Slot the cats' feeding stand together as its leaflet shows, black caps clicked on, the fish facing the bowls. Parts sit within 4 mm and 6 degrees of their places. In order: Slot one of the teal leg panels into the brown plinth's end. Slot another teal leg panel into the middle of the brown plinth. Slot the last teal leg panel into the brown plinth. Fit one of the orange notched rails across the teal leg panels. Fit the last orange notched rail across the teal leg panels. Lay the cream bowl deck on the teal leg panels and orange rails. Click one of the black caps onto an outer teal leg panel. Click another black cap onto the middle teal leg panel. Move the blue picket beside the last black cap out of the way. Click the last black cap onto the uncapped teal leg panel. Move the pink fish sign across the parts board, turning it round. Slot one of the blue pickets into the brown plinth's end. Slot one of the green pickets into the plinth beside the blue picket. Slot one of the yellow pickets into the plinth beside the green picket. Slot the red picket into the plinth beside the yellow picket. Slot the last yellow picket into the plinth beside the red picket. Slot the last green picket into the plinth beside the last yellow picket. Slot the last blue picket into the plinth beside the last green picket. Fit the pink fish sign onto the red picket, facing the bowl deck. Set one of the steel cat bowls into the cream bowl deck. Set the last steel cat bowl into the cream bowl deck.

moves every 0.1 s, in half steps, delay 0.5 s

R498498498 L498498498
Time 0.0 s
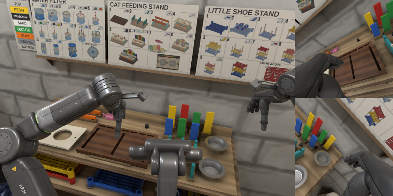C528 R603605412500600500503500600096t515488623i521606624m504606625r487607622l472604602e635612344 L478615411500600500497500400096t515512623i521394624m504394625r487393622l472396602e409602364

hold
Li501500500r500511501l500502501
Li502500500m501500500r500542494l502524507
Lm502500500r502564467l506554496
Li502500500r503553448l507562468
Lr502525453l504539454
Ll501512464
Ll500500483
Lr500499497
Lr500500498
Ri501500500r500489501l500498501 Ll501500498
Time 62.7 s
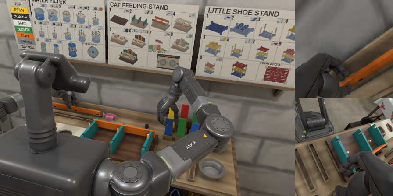C528 R530638452528596507407529476028t515525625i524568625m506568626r490540566l479539559e558605388 L387670536504599514473515405016t515469625i523438625m507438626r490460566l479461560e342623436

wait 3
L502504499t500494500i500505500m500505500
L504510499501500502500
Lt500494500i500505500m500505500
L499502498i500505500m500506500
Li500501499m500501499
Lt501492497i499503499m499503498l500499499
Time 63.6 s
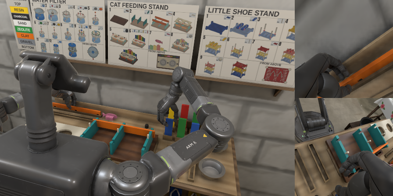C528 R530638452528596507407529476028t515525625i524568625m506568626r490540566l479539559e558605388 L387670536505599514473515405015t515468625i523438625m507439625r490460566l479461560e342623436

Lt502486495i499504498m499505497r500500497l500500498
Lt502484494i499506498m499507497l501500497
Li499507497r500500497l501499497
Lm500508496r500500497l501499497
L501496498r500500497
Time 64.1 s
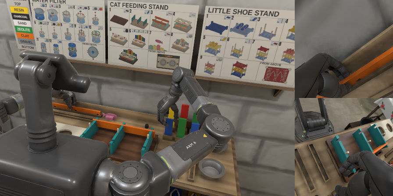C528 R530638452528596507407529476028t515525625i524568625m506568626r490540566l479539559e558605388 L388672536504599514473515405007t515465625i524442625m507442626r490460566l479461559e343623436

L502492499498500501500r500500497l500500498
L502486499492500502500
L502476499490500503500m499507497r500499497l500500498
L502468499492500502500
L501464498496500501500
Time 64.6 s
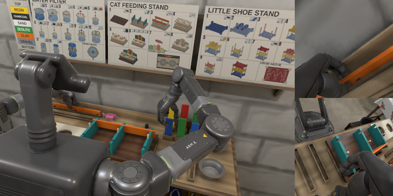C528 R530638452528596507407529476028t515525625i524568625m506568626r490540566l479539559e558605388 L387672536504599514473515405005t515463624i524443625m507443625r490460561l479460555e343623436

L501464498t501486495r500499498l500499499
L499470498
L499482498
Lr499499499l500499499
hold
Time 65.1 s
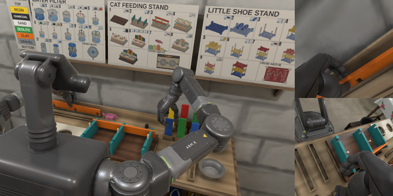C528 R530638452528596507407529476028t515525625i524568625m506568626r490540566l479539559e558605388 L388667536502600508473508404005t515463624i524443625m506443625r490459558l479460553e345621438

hold
L506472490e499484502
L515452479498500501500
L538448456
L560464432496500501500
L569472419494500502500
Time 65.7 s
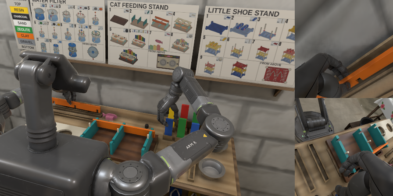C528 R530638452528596507407529476028t515525625i524568625m506568626r490540566l479539559e558605388 L387663536502600508473508404005t515463624i524443625m506443625r490458556l478458551e345619438

L572476414492500500500
L572476414e498484501
L572474414494500500500
L572476414494500500500
L574476413492502500500
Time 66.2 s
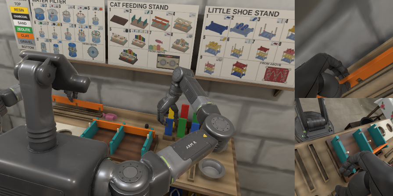C528 R530638452528596507407529476028t515525625i524568625m506568626r490540566l479539559e558605387 L396654526501600507473507404005t515463624i524443625m506443625r490458556l478458551e341615436

L572476416492502502500
L574476415494500502500
L572478416494500502500e537484521
L572476414494500500500e541482522
L572476414492500500500e546482523
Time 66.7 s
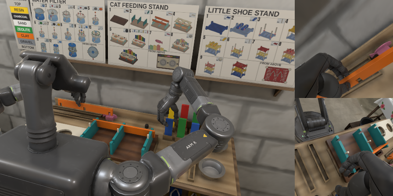C528 R530638452528596507407529476028t515525625i524568625m506568626r490540566l479539559e558605388 L414649504501600502473502404005t515463624i524443625m506443625r490458556l478458551e342612437

L572476414
L572478414494502502500
L570480414494502502500
L567488411492500502500
L559498407e567486517
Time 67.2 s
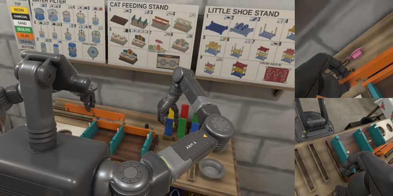C528 R531638452528596507407529476028t515525625i524568625m506568626r490540566l479539559e558605388 L433644482500600497473497404005t515463624i524443625m506443625r490458556l478458551e351608442

L551512405496500499500
L541524408496500499500
L526536430
L515536458496502501500
L505522482
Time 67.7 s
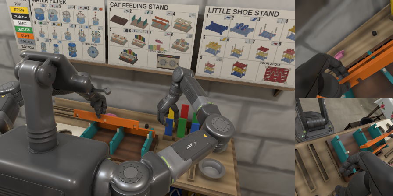C528 R531638452528596507407529476028t515525625i524568625m506568626r490540566l479539559e558605388 L451640460499600491473491404005t515463624i524443625m506443625r490458556l478458551e368605447

L500508492
hold
hold
hold
hold
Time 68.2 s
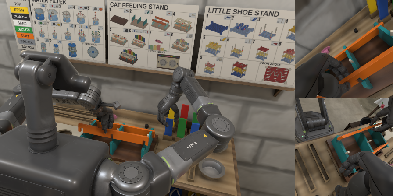C528 R531638452528596507407529476028t515525625i524568625m506568626r490540566l479539559e558605388 L459647443499599489473489404005t515463624i524443625m506443625r490458556l478458551e378608449

hold
L496498501
hold
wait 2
L493498498501500498500
L491498498503500497500
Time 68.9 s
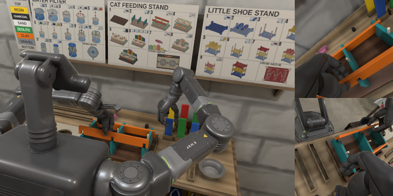C528 R531638452528596507407529476028t515525625i524568625m506568626r490540566l479539559e558605388 L459648442499599488472488405005t515463624i524443625m506443625r490458556l478458551e378608449

L493500498
L498502499
hold
hold
hold
hold
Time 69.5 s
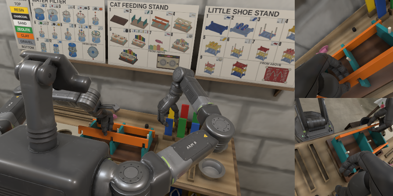C528 R531638452528596507407529476028t515525625i524568625m506568626r490540566l479539559e558605388 L458648442500599489472490404005t515463624i524443625m506443625r490458556l478458551e377608449

L499498498
L499500498
L499504498
L499508498
L497510497
hold
L498500499
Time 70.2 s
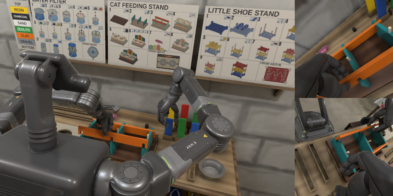C528 R531638452528596507407529476028t515525625i524568625m506568626r490540566l479539559e558605388 L458649442500599490472490404005t515463624i524443625m506443625r490458556l478458551e377609449

hold
hold
hold
L498510499499500498500
L498522501
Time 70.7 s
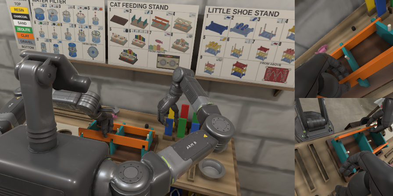C528 R531638452528596507407529476028t515525625i524568625m506568626r490540566l479539559e558605388 L458651442500599490472490404005t515463624i524443625m506443625r490458556l478458551e377610449

L498520501
L498510501
L499504502
L499502504
L502502506
L502500506504500499500
L499500502509500495500
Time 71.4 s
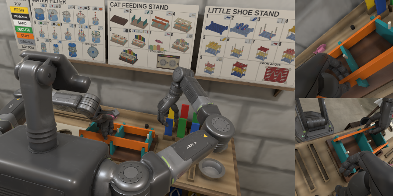C528 R531638452528596507407529476028t515525625i524568625m506568626r490540566l479539559e558605388 L459654442500599489472490405005t515463624i524443625m506443625r490458556l478458551e376612449

L498502499517500493500e498496501
L496506495521500494500
L498508492523500494500
L496512493519498495500
L496516493513498496500
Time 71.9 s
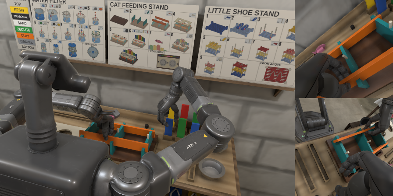C528 R531638452528596507407529476028t515525625i524568625m506568626r490540566l479539559e558605388 L459655443501600491472491404006t514465624i523444624m506444625r490458556l478458551e376613449

L496514495508500498500
L497510497
hold
hold
hold
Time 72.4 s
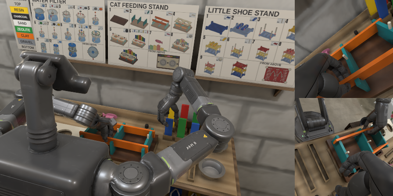C528 R531638452528596507407529476028t515525625i524568625m506568626r490540566l479539559e558605388 L459658443505600507472508404005t514465624i523444624m506444625r490458556l478458551e377614449

Lt500489497i499504499m500504498r500499500
L498500499t500496499i500502500m500502500
L498498499t500501500i500499500m500499500r500501500
L498494499t500502500r500501500
L498480499i500498499m500498499
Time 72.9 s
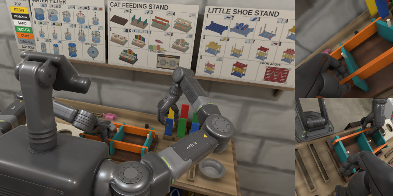C528 R531638452528596507407529476028t515525625i524568625m506568626r490540566l479539559e558605388 L459659442506599510472511405005t515464624i524444625m506444625r490458556l478458551e377615449

L496462499t500502500i500498500m500498500
L487440497500506500500t500505500i500494500m500494500r500500501l500501501
L472428495500514500500t500511500i500488501m500489501r500502503l501502503e457456493
L449450497501524502500t501515500i500483501m500484501r500501506l501502505e419468485
L432482502499532502500t501518500i500481501m500482500r500501504e387492473
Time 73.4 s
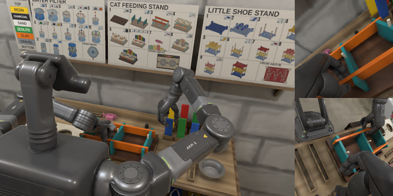C528 R531638452528596507407529476028t515525625i524568625m506568626r490540566l479539559e558605388 L458659442506599509472511405009t514466625i524442625m506442625r490458556l478458551e377614449

L424506511499536502500t500518500i500481500m500482500r500500503
L427512520499538502500t500516500i500485500m500484500r500500502l500500502
L430514525499538502500i500492500m500490500r500500502
L433514529499538502500r500500502l500500502
L432516531499538502500r500500502
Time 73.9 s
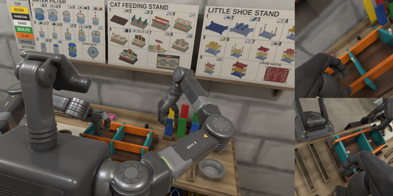C528 R531638452528596507407529476028t515525625i524568625m506568626r490540566l479539559e558605388 L451646442506599509461511409036t515478625i524427626m506428626r490460560l479461555e362607446

L432516533499538502500r500500502l500500502
L432516531501538502500r500500502
L434516531501538502500
L434516531501538504500
L434516533501538504500l501500500
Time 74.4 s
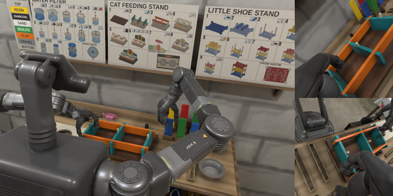C528 R530638452528596507407529476028t515525625i524568625m506568626r490540566l479539559e558605388 L433650448506600505432508427072t515497625i524410626m506410626r490460564l478461558e332611430

L434516531501538502500
L434514531501538502500
L434514531499538504500
L434516531499538504500e496498495
L434518531499538504500e500500500
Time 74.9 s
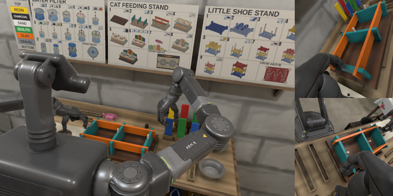C528 R530638452528596507407529476028t515525625i524568625m506568626r490540566l479539559e558605388 L416654457505600503412506453072t515497625i524410626m506410626r490460566l478461559e319612415

L436516530501538502500e504504505
L435516528501540502500e511506516
L434516531501540504500
L436518530501538504500
L441526527499534504500
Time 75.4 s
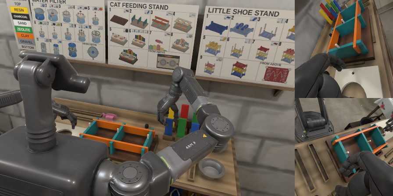C528 R530638452528596507407529476028t515525625i524568625m506568626r490540566l479539559e558605388 L399659465503600501401503484072t515497625i524410626m506410626r490460566l479461559e316613411

L459536517499524504500
L478540510501514502500
L492528502
hold
L501498498
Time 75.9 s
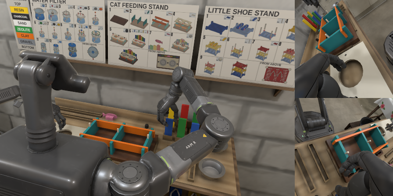C528 R530638452528596507407529476028t515525625i524568625m506568626r490540566l479539559e558605388 L382664473502600500402502518072t515497625i524410626m506410626r490460566l479461559e319615416

hold
hold
hold
hold
L503496497
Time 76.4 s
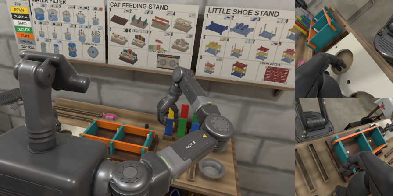C528 R530638452528596507407529476028t515525625i524568625m506568626r490540566l479539559e558605388 L377671475501600500404501527072t515497625i524410626m506410626r490460566l479461559e321617417

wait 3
L501514498501500502500t500496500i500503500m500505500
L503528497
L503524497m500505500
L502508499t500496500i500503500m500505500
Lm500505500
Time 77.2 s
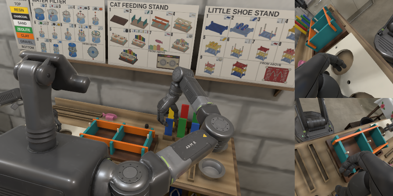C528 R530638452528596507407529476028t515525625i524568625m506568626r490540566l479539559e558605388 L377671475501600500404501527072t515497625i524410626m506410626r490460566l479461559e321617417

Lt500496500i500503500m500505500
Lt500496500i500503500m500505500
Lt500496500i500503500m500505500
Lt500496500i500504500m500501500
Lt500501500i500504500
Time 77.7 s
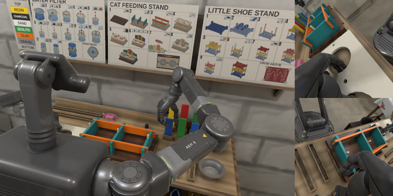C528 R530638452528596507407529476028t515525625i524568625m506568626r490540566l479539559e558605388 L378675475500600500404500527061t515492625i524415626m506417626r490460566l479461559e321618418

Li500504500
L501484498i500505500
L503462497t500496499i500502499m500503499
L512432497t500488499i499505499m500506498r500500498l500500498e501480504
L525408493t501480498i499509499m500510498r500500497e505474509
L537394490t501479497i499510499m500511498l501500497e508472512
